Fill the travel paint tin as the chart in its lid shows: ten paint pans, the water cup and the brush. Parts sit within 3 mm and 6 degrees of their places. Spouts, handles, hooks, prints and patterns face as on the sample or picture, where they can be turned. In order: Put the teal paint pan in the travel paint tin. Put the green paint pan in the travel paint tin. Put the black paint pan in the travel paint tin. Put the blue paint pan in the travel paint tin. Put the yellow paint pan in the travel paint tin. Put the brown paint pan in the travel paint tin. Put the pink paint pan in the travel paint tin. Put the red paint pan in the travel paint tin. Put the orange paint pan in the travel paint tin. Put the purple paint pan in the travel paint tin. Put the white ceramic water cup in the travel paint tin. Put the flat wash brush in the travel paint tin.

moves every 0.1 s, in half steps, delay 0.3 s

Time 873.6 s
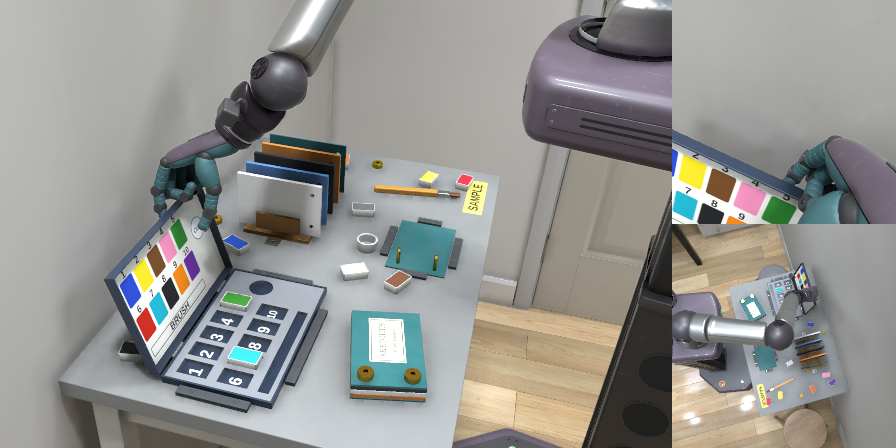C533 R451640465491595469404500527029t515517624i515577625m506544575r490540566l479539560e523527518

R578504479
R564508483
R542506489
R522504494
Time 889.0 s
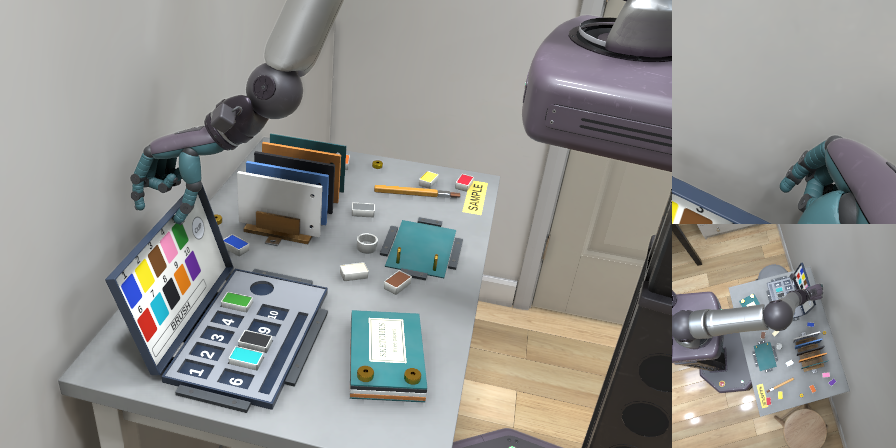C533 R440639468476593473405483526029t515516625i515577626m507544574r490540566l478539560e516520504

hold
R509498499
hold
hold
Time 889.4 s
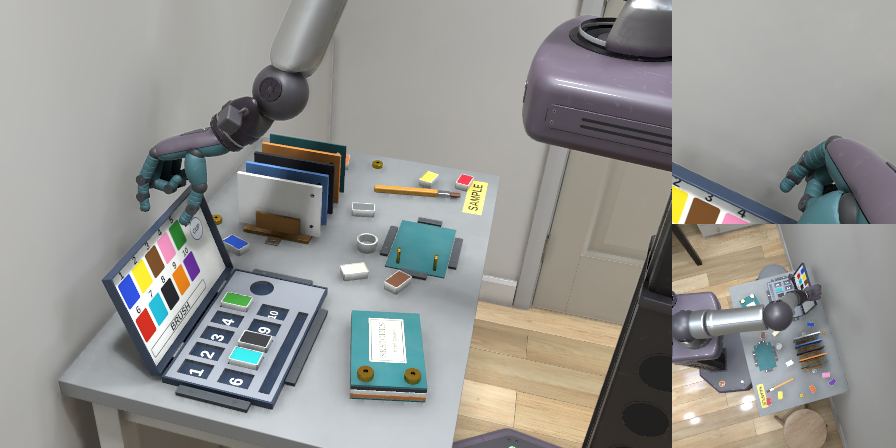C533 R443639467476593474405483527029t515516625i515577626m507544574r490540566l478539560e516520504

R503486501t500497500i500504500
R503472501
R504454502
R507442508502502499500
R509444515503506498500
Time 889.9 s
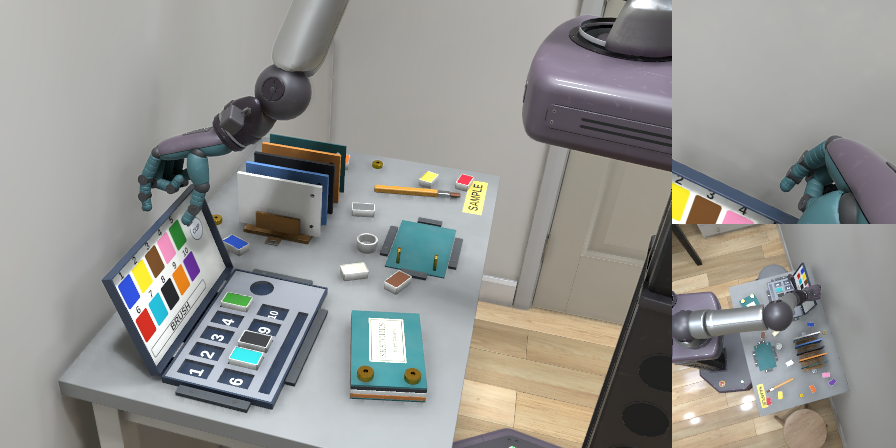C533 R443638467476593474405483527031t515515625i515578626m507544574r490540566l478539560e516520504

R511454526507510496500
R516474539511514491500
R520492553513518487500
R525512569518522483500e492472451
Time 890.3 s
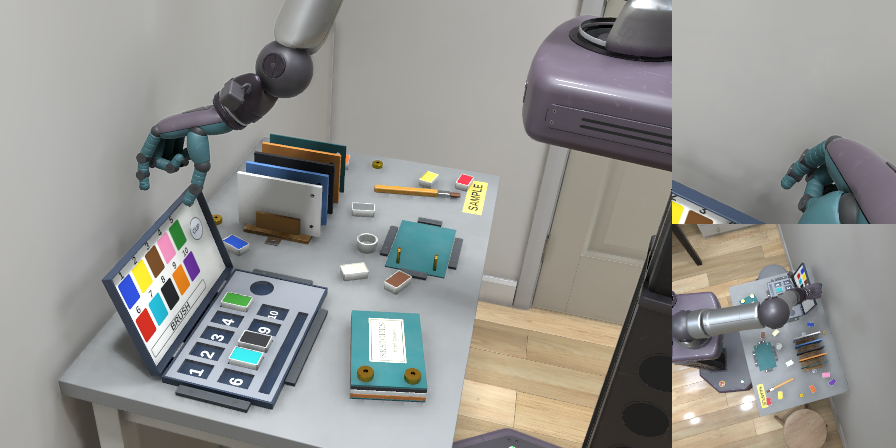C533 R444630468476594475406483528034t515514625i515581626m507544574r490540566l478539560e518512503

R530528582521528481500e484484442
R537548590523530477500e473500432
R542562587523532477500
R547580579522532475500
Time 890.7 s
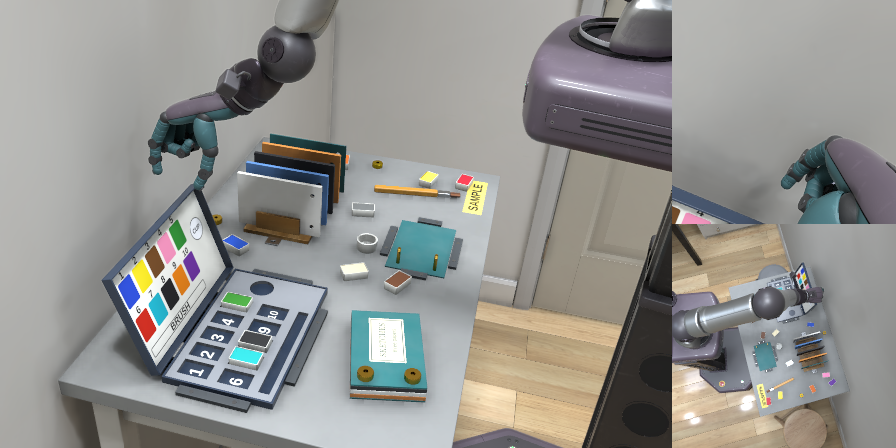C533 R447629477480597484408487536034t515514625i515581626m507544574r490540566l478539560e519505497

R549592571521530473500
R550606561520528474500
R545610552518524475500
R537610539515518482500
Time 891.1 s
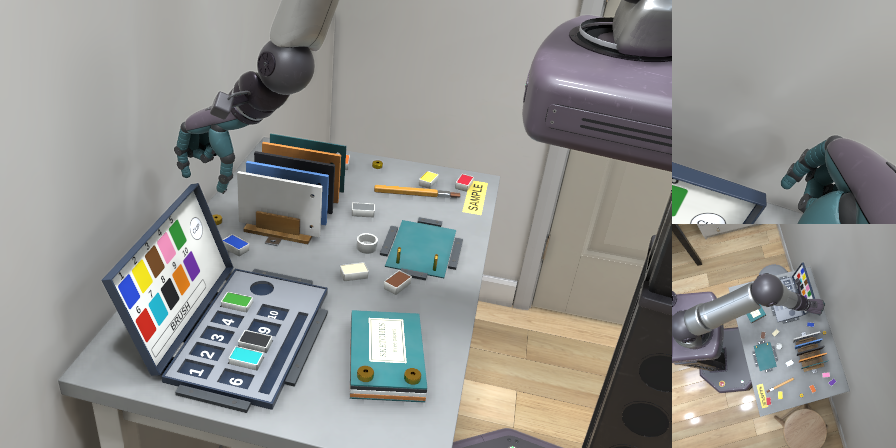C533 R454640491492600499414494551034t515514625i515581626m507544574r490540566l478539560e514506486

R528604528511512487500
R518584515
R510562508502504496500
R505536504
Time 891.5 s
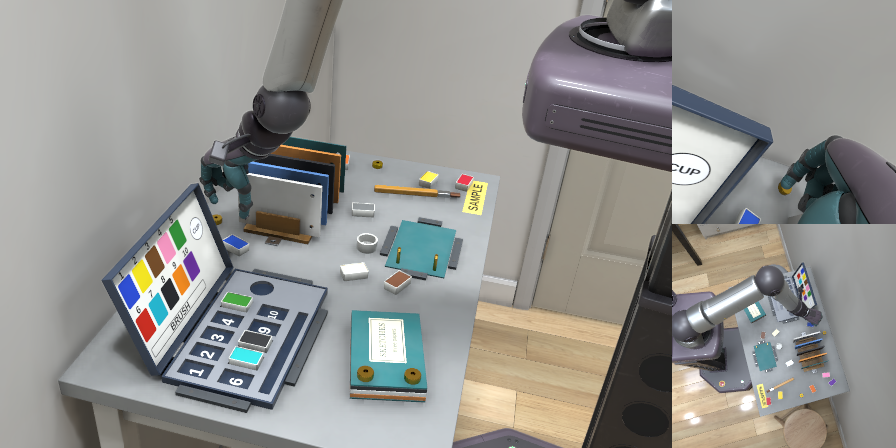C533 R460657499505600508421499561034t515514625i515581626m507544574r490540566l478539560e507519475

hold
hold
R503500501
hold
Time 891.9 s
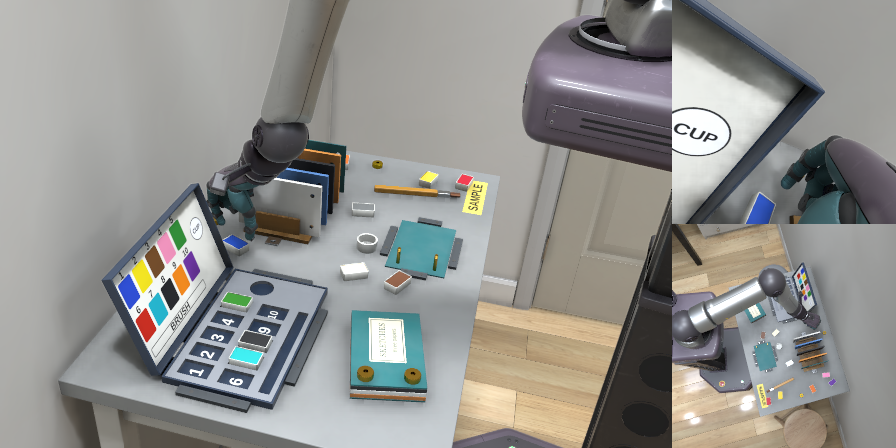C533 R462667501508599509422500563034t515514625i515581626m507544574r490540566l478539560e504530473

hold
R502512499
R501524497500498500500
R501534497
R501534497
R502524499
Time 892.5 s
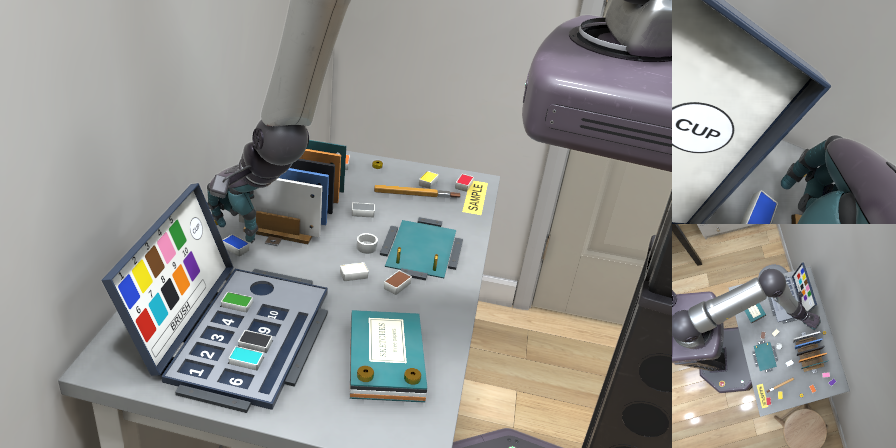C533 R462668501508599509422500563034t515514625i515581626m507544574r490540566l478539560e504531473

hold
hold
hold
hold
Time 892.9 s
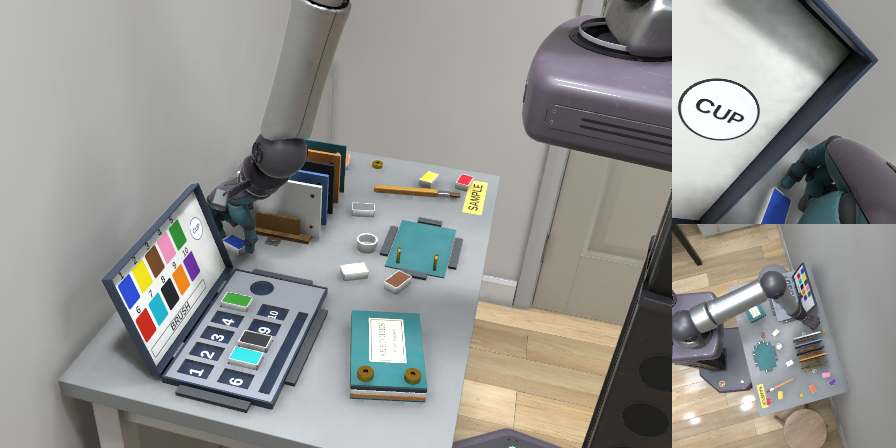C533 R462673500508599509422500562034t515514625i515581626m507544574r490540566l478539560e503537473

Rt500506500i500495500
hold
Ri500495500
Rt500505500i500493500
Rt500504500i500493500
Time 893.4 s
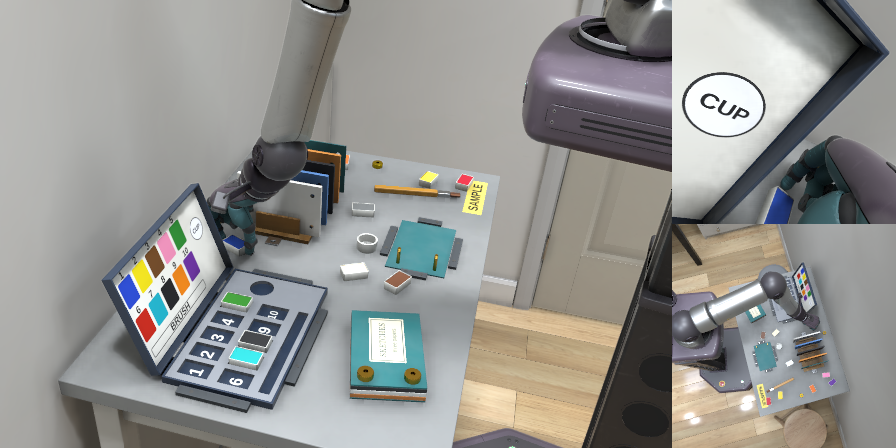C533 R462674500508599509422500562030t515516625i515578626m507544574r490540566l478539560e503537473

Rt500500499i500498499
Rt500504499i500495499m500500499r500500499l500500499
Rt500505499m500500497r500500497l501500497
R503492501t500506499
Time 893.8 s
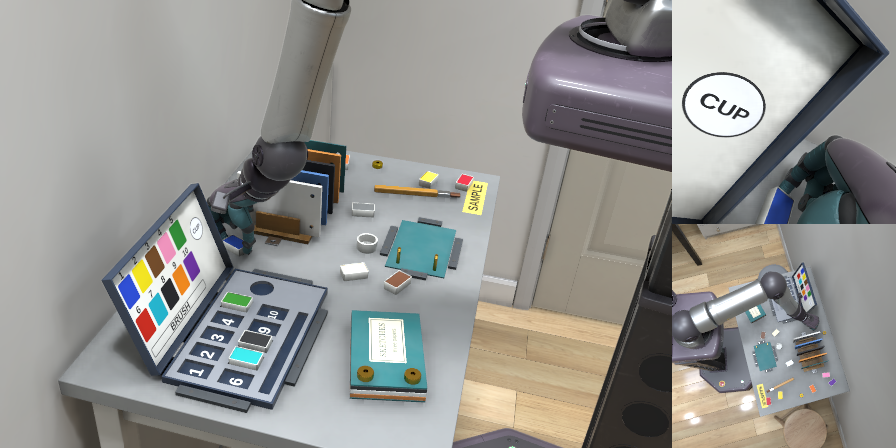C533 R462674500508599509422500562024t515519625i515573626m507544574r490540566l478539560e503537473

R503478501i501495499m500500497r500500497
R504458500m500500497r500501498l500501498
R506436494m500500497r500501498
R512420486501498502500
